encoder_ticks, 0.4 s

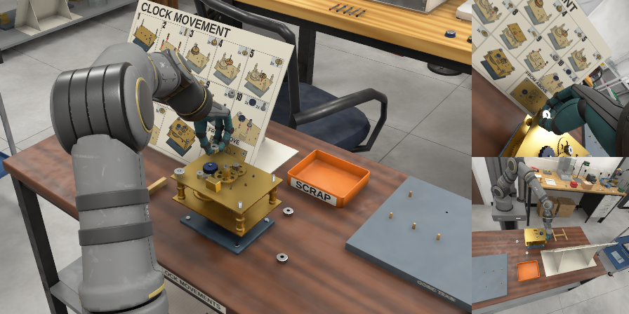R joints -55 28 -20 90 -25 39 60, 503 288 120, -1 -1 -100, 100 -7 -1, 10, tips 13 28 104, 20 52 105, 5 50 105. Torso joints 530. Base. Camera -143 -296 702, 63 52 -57, 63 -78 -1
1417,2372,1821,3067,1761,2493,2733,10,13,28,104,20,52,105,5,50,105,530,0,0,2048

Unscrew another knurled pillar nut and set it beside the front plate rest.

1917,2345,2287,3110,2093,2356,1801,0,14,40,100,19,45,103,5,44,102,529,0,0,2048
